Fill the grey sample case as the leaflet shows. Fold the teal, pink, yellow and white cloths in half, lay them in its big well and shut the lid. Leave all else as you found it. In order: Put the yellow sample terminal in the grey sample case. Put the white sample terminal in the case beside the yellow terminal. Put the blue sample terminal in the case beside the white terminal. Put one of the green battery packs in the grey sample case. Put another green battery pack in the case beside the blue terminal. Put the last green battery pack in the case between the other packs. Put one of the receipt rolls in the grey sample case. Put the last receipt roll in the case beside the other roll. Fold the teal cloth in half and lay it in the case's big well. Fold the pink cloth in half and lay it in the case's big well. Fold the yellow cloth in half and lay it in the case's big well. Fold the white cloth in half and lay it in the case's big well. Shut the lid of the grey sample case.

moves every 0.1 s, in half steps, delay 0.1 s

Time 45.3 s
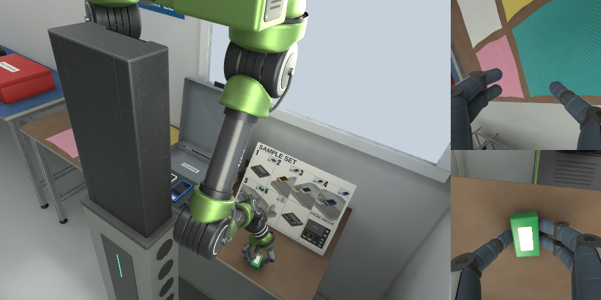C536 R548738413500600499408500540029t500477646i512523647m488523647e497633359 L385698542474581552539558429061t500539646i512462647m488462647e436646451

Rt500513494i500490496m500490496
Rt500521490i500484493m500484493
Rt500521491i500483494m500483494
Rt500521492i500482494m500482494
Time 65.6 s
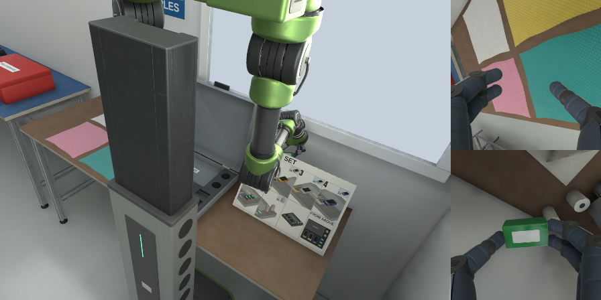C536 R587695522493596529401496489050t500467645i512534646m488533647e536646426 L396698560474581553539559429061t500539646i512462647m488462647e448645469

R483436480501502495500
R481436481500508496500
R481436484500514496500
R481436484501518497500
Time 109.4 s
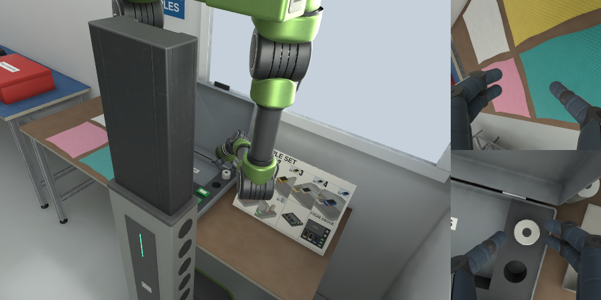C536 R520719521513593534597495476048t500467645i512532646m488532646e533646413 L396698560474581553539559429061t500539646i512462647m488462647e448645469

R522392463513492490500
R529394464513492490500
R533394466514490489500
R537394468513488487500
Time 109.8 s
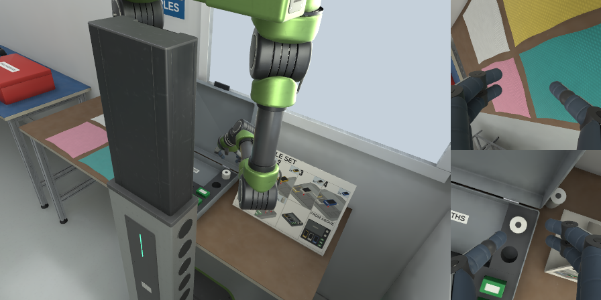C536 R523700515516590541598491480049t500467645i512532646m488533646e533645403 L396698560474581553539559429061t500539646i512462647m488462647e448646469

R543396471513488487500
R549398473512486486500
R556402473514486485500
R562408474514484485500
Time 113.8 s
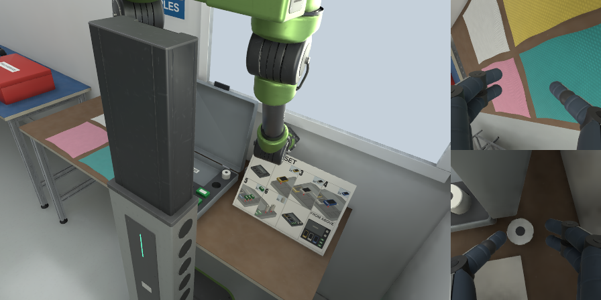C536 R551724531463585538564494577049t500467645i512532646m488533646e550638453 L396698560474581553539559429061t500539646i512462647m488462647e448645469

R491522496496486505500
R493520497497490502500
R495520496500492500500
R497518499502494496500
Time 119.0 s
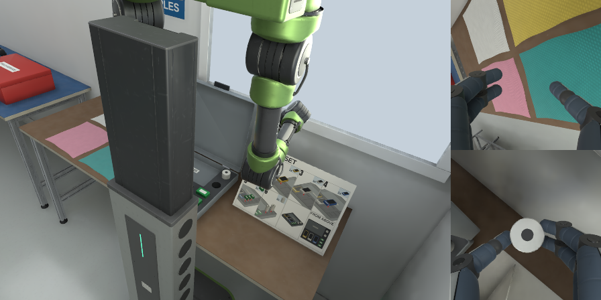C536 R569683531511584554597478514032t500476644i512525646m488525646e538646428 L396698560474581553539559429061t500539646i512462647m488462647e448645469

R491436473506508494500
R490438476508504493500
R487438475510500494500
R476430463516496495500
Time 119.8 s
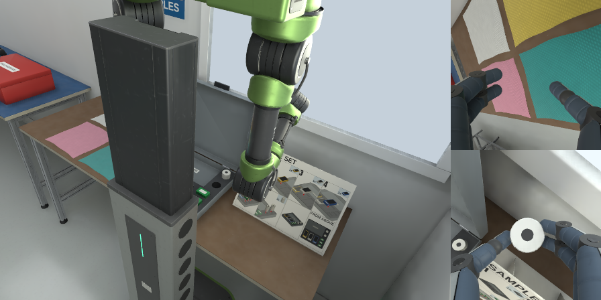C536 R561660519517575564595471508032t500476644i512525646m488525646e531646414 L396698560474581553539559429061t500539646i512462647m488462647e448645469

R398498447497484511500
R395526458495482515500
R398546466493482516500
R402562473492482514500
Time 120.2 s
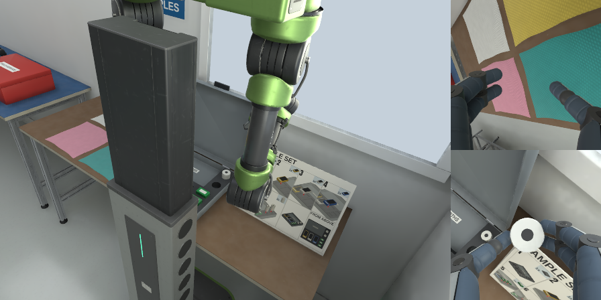C536 R544657510508575566596475516032t500476644i512525646m488525646e527645402 L396698560474581553539559429061t500539646i512462647m488462647e448645469

R405572478492480514500
R411582481489480513500
R420590483489480513500
R428598485489482509500
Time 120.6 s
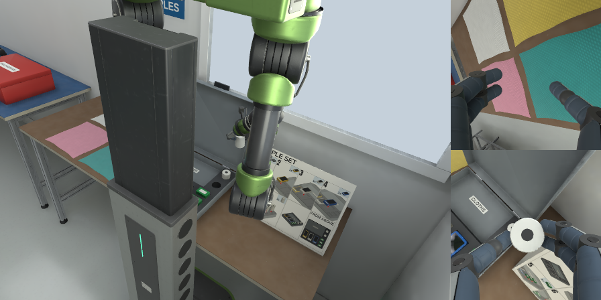C536 R527669506495578562595484527032t500476644i512525646m488525646e527643395 L396698560474581553539559429061t500539646i512462647m488462647e448646469

R435602485489484509500
R445608486490484506500
R454610490490486506500
R465616493489486504500t500514496
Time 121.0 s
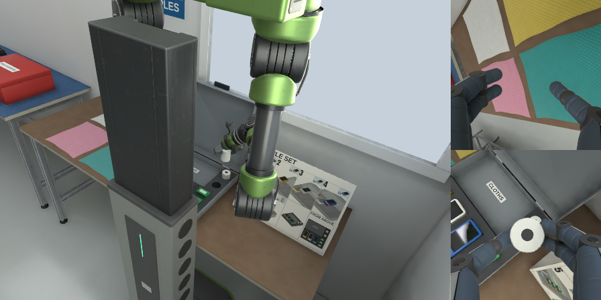C536 R515687504485582556592491537032t500476644i512525646m488525646e530643394 L396698560474581553539559429061t500539646i512462647m488462647e448646469

R475616497490488503500
R486610499493490504500
R494598501
R498578501
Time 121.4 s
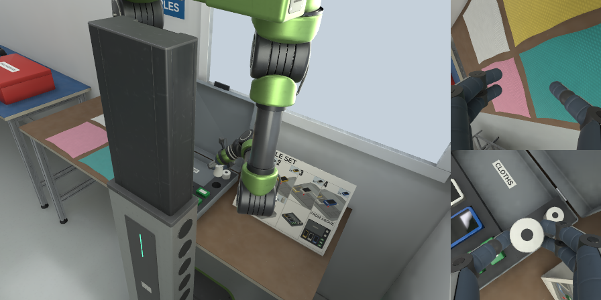C536 R510707503479584550589496545033t500475644i512525646m488524646e532644399 L396698560474581553539559429061t500539646i512462647m488462647e448646469

R500556500500500500500
R499532498
hold
hold
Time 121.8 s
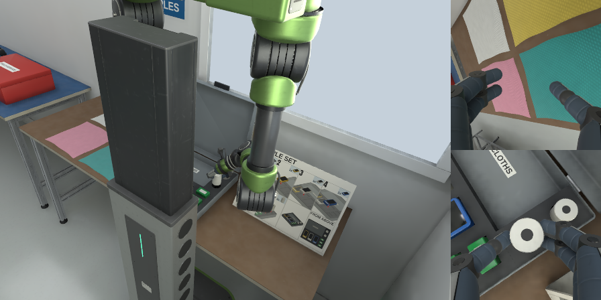C536 R509719504478584549589497545033t500475644i512525646m488524646e532645402 L396698560474581553539559429061t500539646i512462647m488462647e448645469

hold
R500502500501500497500
R501506502
R500512500
R500518500499500498500
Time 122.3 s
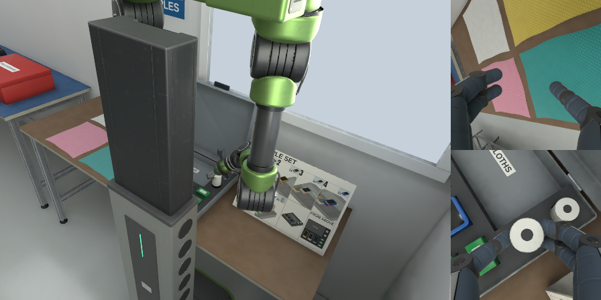C536 R509720504479585549589496545033t500475644i512525646m488524646e532645403 L396698560474581553539559429061t500539646i512462647m488462647e448646469

R499522498
R499524498
R501524497
R501524497
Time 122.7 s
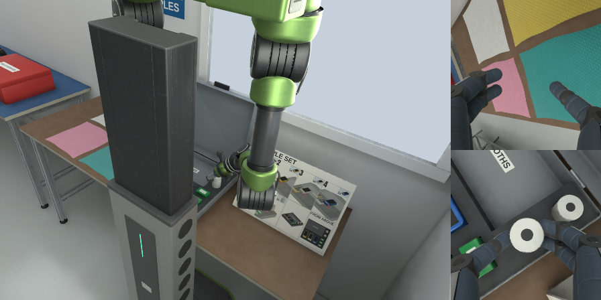C536 R509723504480585549589495545033t500475644i512525646m488524646e532645404 L396698560474581553539559429061t500539646i512462647m488462647e448645469

R502522499
R501520497
R499518498
R499514498
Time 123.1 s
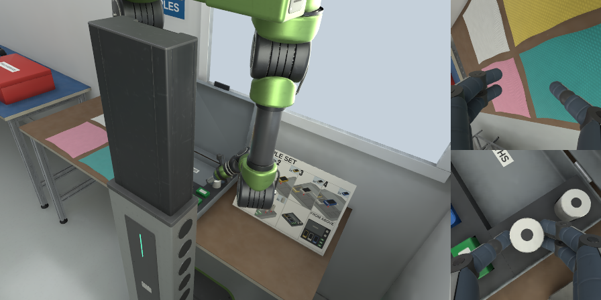C536 R509728504480585549589495546033t500475644i512525646m488524646e532645406 L396698560474581553539559429061t500539646i512462647m488462647e448645469

hold
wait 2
Rt500511497i500489497m500491498
Rt500504499i500496499m500497499
Rt500499500i500501500m500501500
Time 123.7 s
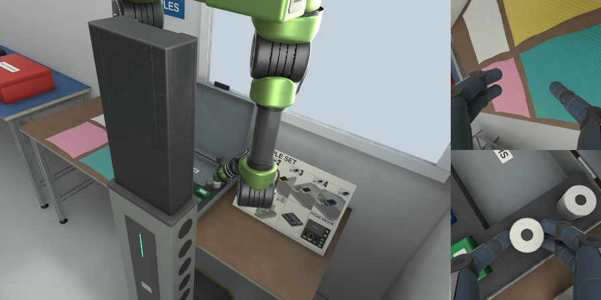C536 R509730504480585549589495545033t500475644i512525646m488524646e532646406 L396698560474581553539559429061t500539646i512462647m488462647e448645469

Rt500498500i500502500m500502500
Rt500497500i500503500m500503500
Rt500497500i500504500m500504500
hold
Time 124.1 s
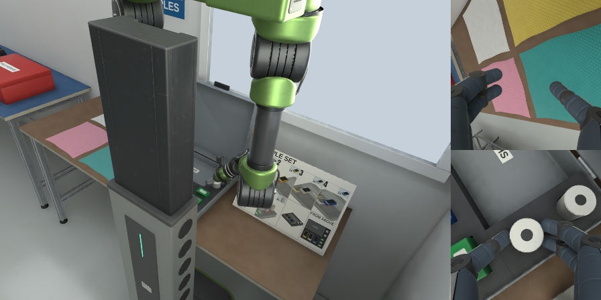C536 R509729504480585549589495545038t500473645i512528646m488527646e532646406 L396698560474581553539559429061t500539646i512462647m488462647e448645469

Rt500498500
Rt500497500m500502500
Ri500501500
hold
Rt500499501
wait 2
R502492499 L515502502498504501500
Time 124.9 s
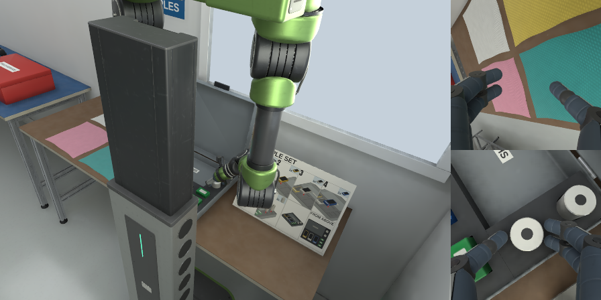C536 R509729504480585549589495545047t500468645i512531646m488531646e532646406 L396698560474581553539559429061t500539646i512462647m488462647e448645469

R501480497t500499500i500501500m500501500 L534508505497510499500
R501466497 L560514510495518499500
R501456495 L579518511492526498500
R501454495501498497500 L592520510492530498500
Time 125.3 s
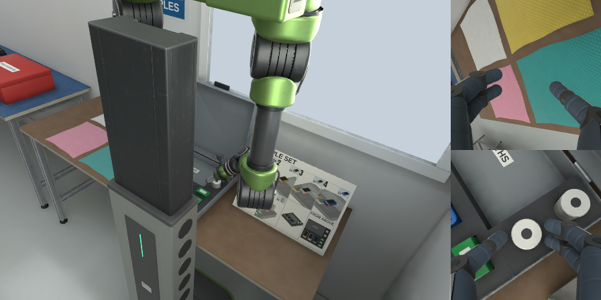C536 R509726504480585549589495545048t500467646i512532646m488531646e532645405 L403699562478582552534557425061t500539646i512462647m488462647e447645468

R504456491500496493500t500499500i500501500m500502500 L596520508491532496500
R503458486500494488500 L597520502491532496500
R506460482501492486500t500498500i500502500 L594520497489534497500
R506464475501490486500 L593518491489534497500
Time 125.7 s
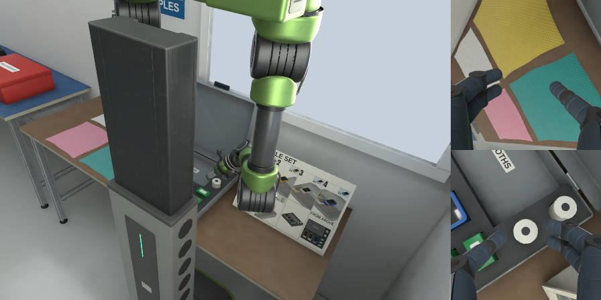C536 R510718503482586548587491548050t500466646i512532646m488533646e532645402 L420703563488585551520552417061t500539646i512462647m488462647e445645466

R506468471501490486500i500502500m500502501 L589516486489534497500
R506468468501490486500 L585512479489534497500
R509470464500490484500t500499500i500502500 L582510474491534496500
R509474462500490484500 L579508464491532496500
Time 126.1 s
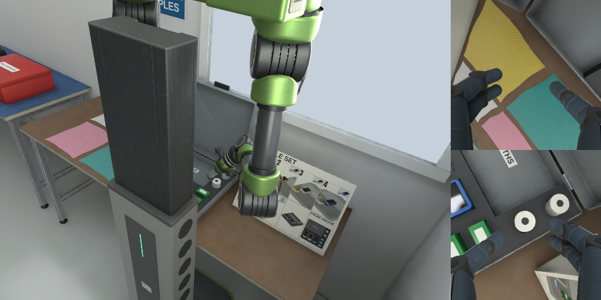C536 R511712498487587548583483553053t500465646i512534646m488535647e533644397 L435706560499589546503546411061t500539646i512462647m488462647e443645465

R510478459500490484500t500498500m500501500 L578506455491532496500
R510482459500492484500 L576506445490528499500
R510486459500492484500 L575504438493526500500
R509492462498492485500 L572502433493524500500
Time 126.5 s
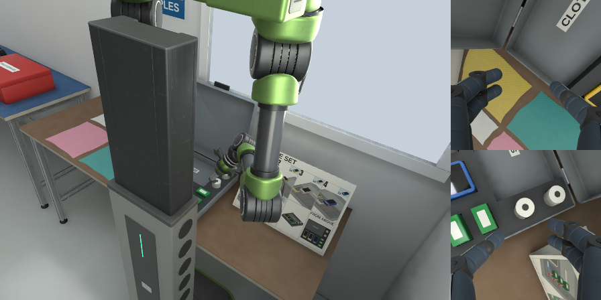C536 R513709491493588547578476557055t500463645i512535646m488536647e534642390 L449707553507591540487541410061t500539646i512462647m488462647e440644461

R509494462494490487500t500499500i500501500m500501500 L570502430493524500500
R511496463492492486500 L568502426493522500500
R511496461490492487500 L564502424495522499500
R511496461489492486500 L560502422495522499500
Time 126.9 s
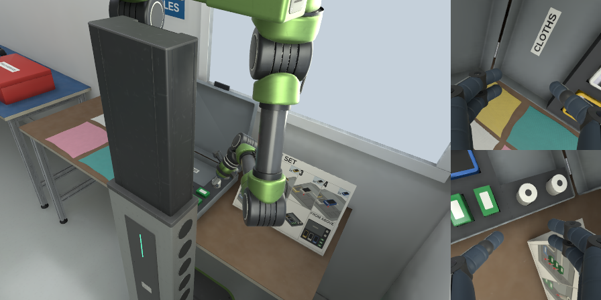C536 R515708484498590544573471562057t500463645i512536646m488536647e535641386 L462708540512593535475537411061t500539646i512462647m488462647e434643455

R510496459490492487500i500501500 L557500421495522499500
R512496458490492487500 L555502418493522500500
R513498455490492487500 L552500415493522500500
R514498457489492486500 L549500412494520501500
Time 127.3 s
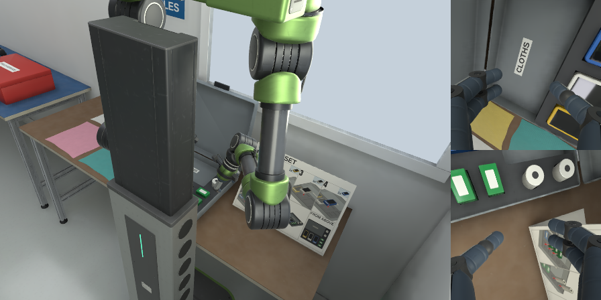C536 R518707477503592538567470567057t500462645i512536646m488536647e537639383 L472708526516594531463534414061t500539646i512462647m488462647e425641452

R513498455489492486500t500499500i500501501m500501500 L544500410497518502500
R514498454490492487500 L535500407497516502500
R513498452490492487500i500501500 L526498405498512501500
R513498452490492487500 L517496401498510501500
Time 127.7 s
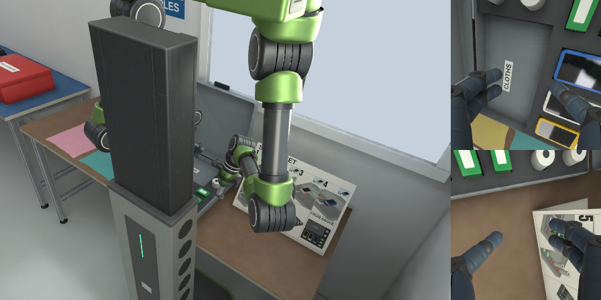C536 R520707469509594533562469572058t500462645i512537647m488537647e539638380 L479708511517595527454532417061t500539646i512462647m488462647e414639455

R515498451489492486500t500499500m500501500 L511496402498508501500
R514500457490492487500 L502494407499508503500
R513500459491494489500 L500496418498508501500
R509500469495496491500 L498496436498506501500
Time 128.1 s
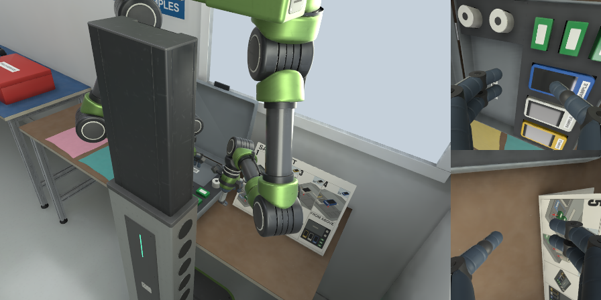C536 R523707461515595528555469577059t500461645i512538646m488537647e542636376 L481707494517595527449532420061t500539646i512462647m488462647e401636464

R507500477496496493500 L500498453
L500498472
hold
hold
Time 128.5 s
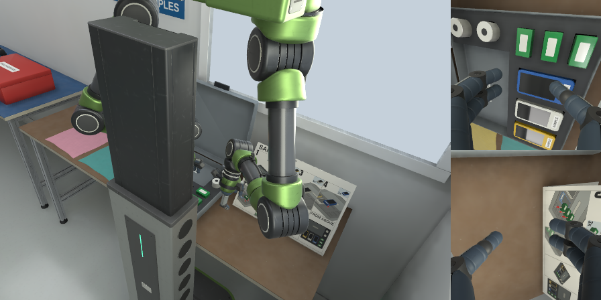C536 R524707457517595526553468579060t500461645i512538646m488537647e544635374 L481707486517595526447531421061t500539646i512462647m488462647e397635473

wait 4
L503500501
hold
hold
hold
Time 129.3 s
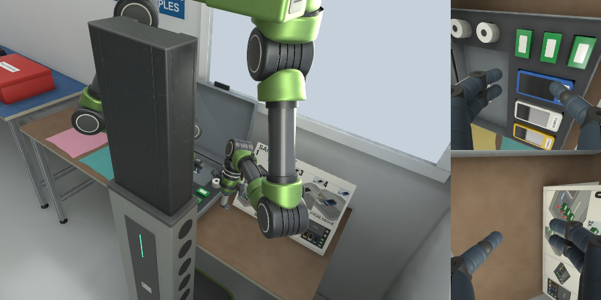C536 R524707457517595526553469579060t500461645i512538646m488537647e544635374 L481707486517595526447531421061t500539646i512462647m488462647e397635473

E500502
E497518
E494543
E490566
E490571
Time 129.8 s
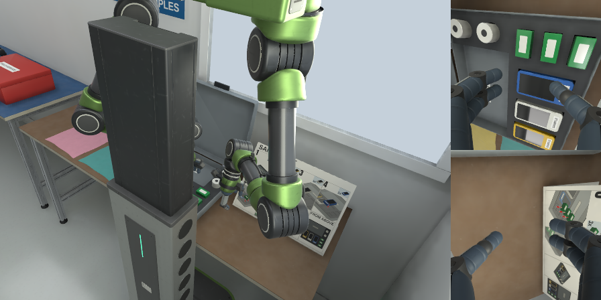C536 R524707457517595526553469579060t500461645i512538646m488537647e544635374 L481707486517595526447531421061t500539646i512462647m488462647e397635473

E492553
hold
hold
hold
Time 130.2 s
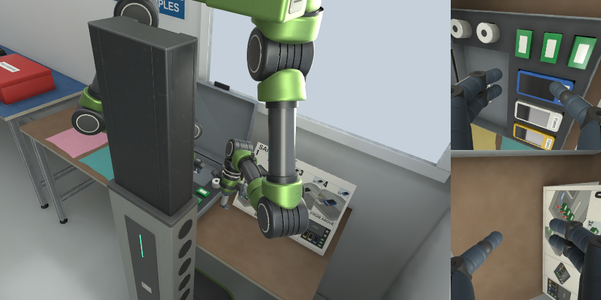C536 R524707457517595526553469579060t500461645i512538646m488537647e544635374 L481707486517595526447531421061t500539646i512462647m488462647e397635473

hold
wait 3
B501503500
B501508500
B501515500
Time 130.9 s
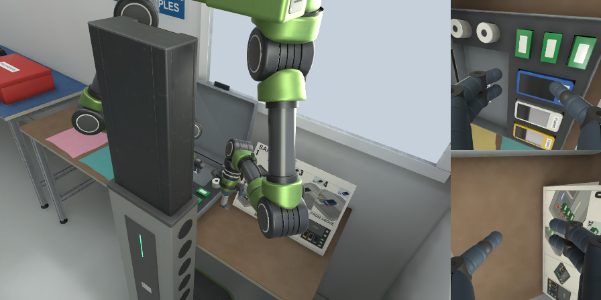C536 R524707457517595526553469579060t500461645i512538646m488537647e544635374 L481707486517595526447531421061t500539646i512462647m488462647e397635473

R497498502 B500523500
B501530500
L492502503 B501536500
B502542500
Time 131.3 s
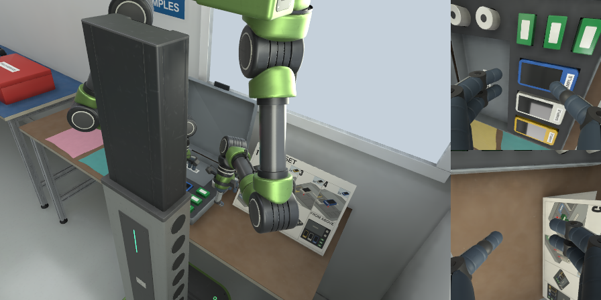C536 R517707462517595526553469579060t500461645i512538646m488537647e537635380 L474707492517595526447531421061t500539646i512462647m488462647e389635478

B502548500
B502552500
B502556500
B502560500
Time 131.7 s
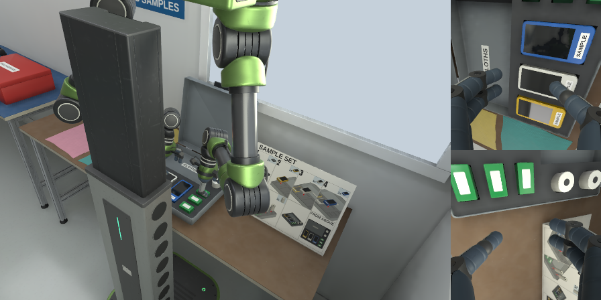C536 R501707474517595526553469579060t500461645i512538646m488537647e521635391 L458707503517595526447531421061t500539646i512462647m488462647e373635490

B502564500
B503567500
B503569500
B503570500
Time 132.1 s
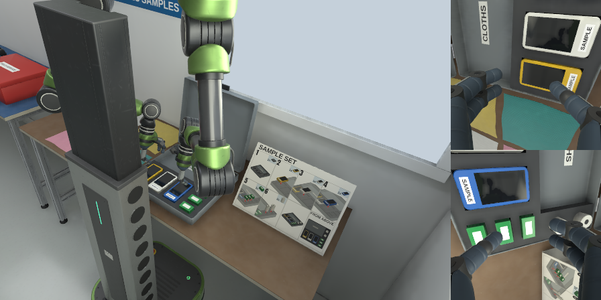C536 R479707490517595526553469579060t500461645i512538646m488537647e499635407 L436707519517595526447531421061t500539646i512462647m488462647e351635506

B503570500
B503569499
B502568499
B502566500
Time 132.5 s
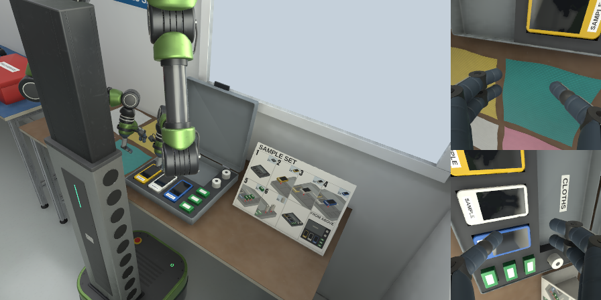C536 R454707508518595526553469579060t500461645i512538646m488537647e475635425 L411707537517595525447531421061t500539646i512462647m488462647e327635524

B502564500
B502561500
B502557500
B502552500
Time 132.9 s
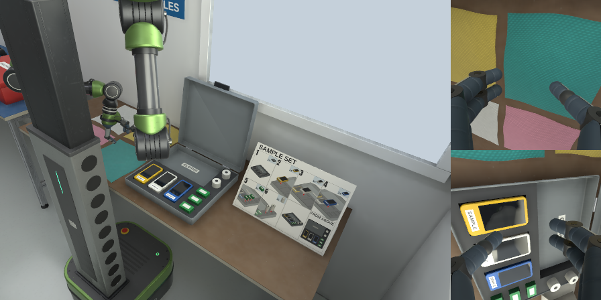C536 R432707524518595526553469579060t500461645i512538646m488537647e452635441 L389707553517595525447531421061t500539646i512462647m488462647e305635540

B502547500
B502541500
B502535500
B501529500
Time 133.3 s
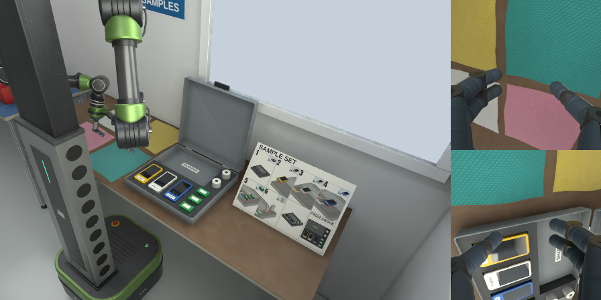C536 R415707536518595526553469579060t500461645i512538646m488537647e436635453 L372707566518595525447531421061t500539646i512462647m488462647e288635552

B501522500
B500515500
B500508500
hold
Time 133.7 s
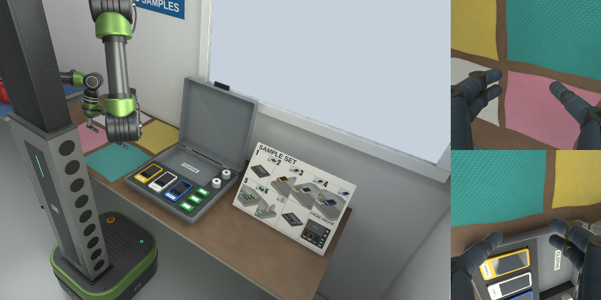C536 R407707542518595526553469579060t500461645i512538646m488537647e427634459 L364707572518595525447531421061t500539646i512462647m488462647e280635558

hold
hold
hold
hold
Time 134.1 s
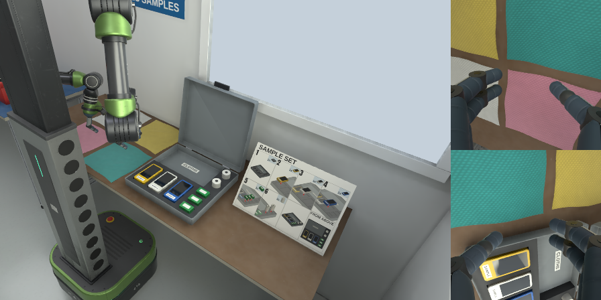C536 R407707542517595526553469579060t500461645i512538646m488537647e427635459 L364707571517595526447531421061t500539646i512462647m488462647e280635558

hold
R496510498497500502500 L498510497497500502500
R497522492493500504500 L498522494493500504500
R497538488488500508500 L499538488488500508500
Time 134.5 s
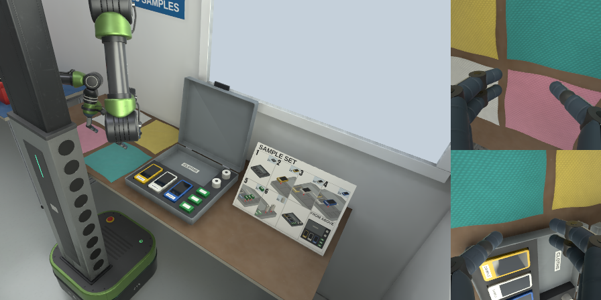C536 R407707542517595526553469579060t500461645i512538646m488537647e427635459 L364708571517595525447530421061t500539646i512462647m488462647e280635558

R495550486485502510500 L498550487485502510500
R493558486483502511500 L497556485483502511500
R491560487483502511500 L495560486483502511500
R492560488482500512500 L497562488482500512500
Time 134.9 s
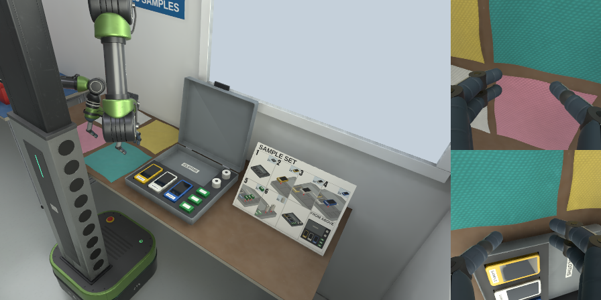C536 R406715540512598518555478581060t500461645i512538646m488537647e424636462 L363715569512598518445521419061t500539646i512462647m488462647e284637557

R495562489482502512500 L498562489482500512500
R497562492483502511500 L498562494483500511500
R497562495488502511500 L497562495485502510500
R498558497490500509500 L498558497488502508500
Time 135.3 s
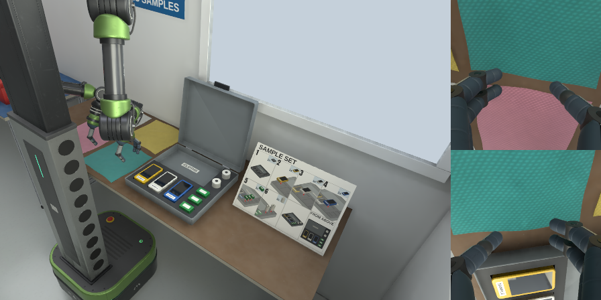C536 R405726538506600508557491582060t500461645i512538646m488537647e420639467 L363726567505600507444509418061t500539646i512462647m488462647e292640556

R499552498492500506500 L499550498
R499542498 L499540498495500503500
R499530498497500502500 L499530498
R499522498 L499522498
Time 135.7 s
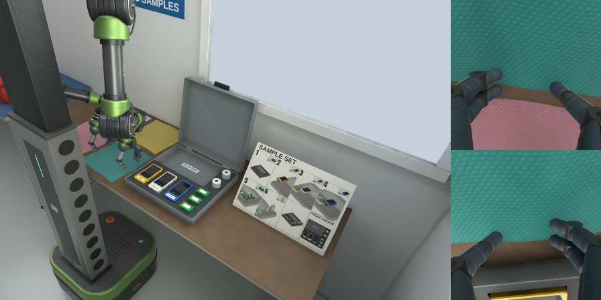C536 R404735537501600502557497582060t500461645i512538646m488537647e418641473 L362736567501600502443502418061t500539646i512462647m488462647e298642557

R500518500 L499518498
R500516500 L500516500
R500512500 L500512500
L500508500
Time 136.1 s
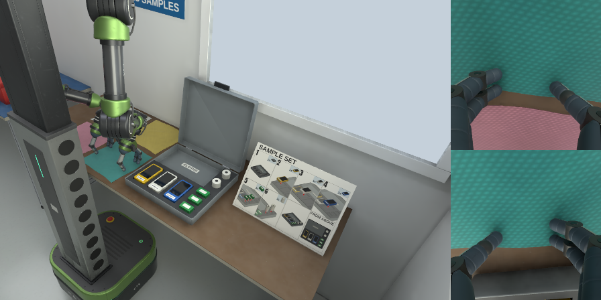C536 R404739537501600501557498582060t500461645i512538646m488537647e417642475 L362739566501600501443501418061t500539646i512462647m488462647e299643557

hold
Li500499500
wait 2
Rt500502500i500498500m500498500 Lt500497500i500502500m500502500
Rt500506500i500496500m500495500 Lt500493500i500505500m500505500
Rt500509499i500493499m500493499 Lt500488498i500509499m500509499
R500504500t500510499m500492499 Lt500487498i500509499m500510499
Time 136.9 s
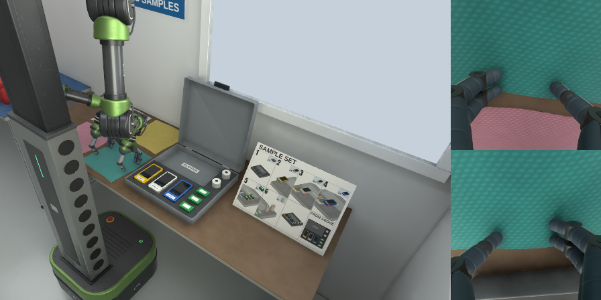C536 R404740537501600501557499582059t500462645i512536646m488538647e417642476 L362740566501600501443501418060t500539645i512463646m488462646e300643557

Rt500513498i500492499m500489499 Lt500484497i500512498m500513498
Rm500492499 Lt500491499i500508499m500512499
Rt500507499 Lt500496500i500505500m500509500
Rt500502500m500496500 Lt500500501m500507500
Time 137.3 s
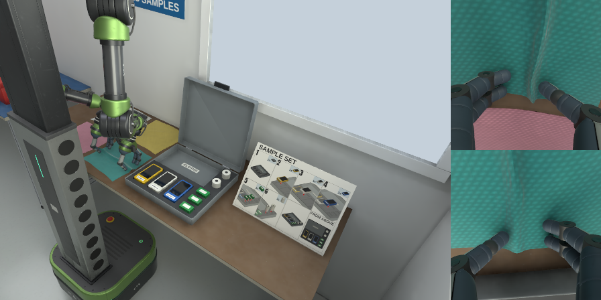C536 R404740537501600501557499582040t500472644i512528645m488530646e417642476 L363740567501600502443502418034t500523643i512475645m488469645e300643557

Rt500500501 Lt500502501
Rt500499501i500500501 Lt500502501i500500501m500505500
Rt500497501i500502501m500499500 Lt500505501i500496501m500502500
Rt500494501i500505501m500502500 Lt500508502i500493501m500499501
Rt500493501m500503500 Lt500508501i500492500m500498500
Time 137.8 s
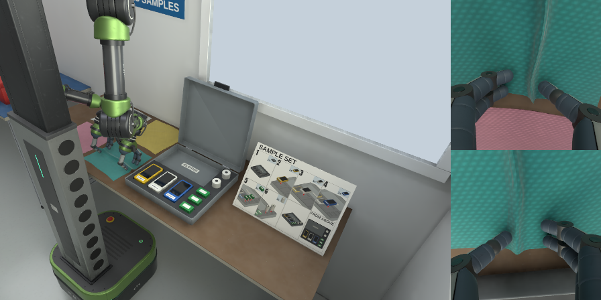C536 R404740537501600501557498582038t500474644i512527646m488529646e417642476 L363740567501600502443502418035t500525644i512476646m488470646e300643557

Rt500492502i500505501m500504501 Lt500508501i500493501m500498501
Rt500492502 Lt500508501m500498501
Rt500491502i500504501 Lt500508501m500497501
Rt500491501m500503501 Lt500507501
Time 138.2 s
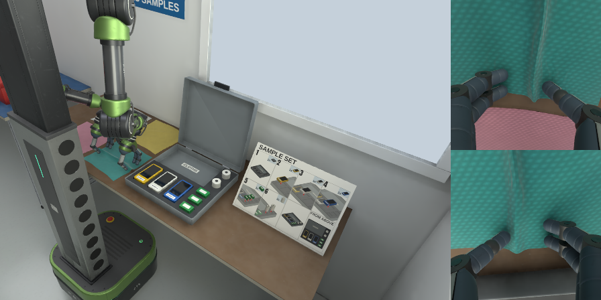C536 R404740537501600501557499582043t500471645i512531647m488531646e417642476 L363740567501600501443502418044t500530645i512469646m488469646e300643557

Rt500491502i500503500 Lt500506501i500497501
Rt500491502 Li500497500
Rt500497501i500499500m500499500 Lt500499500i500501500m500501500
Rt500499500i500499500m500499500 Lt500495499i500504499m500504499
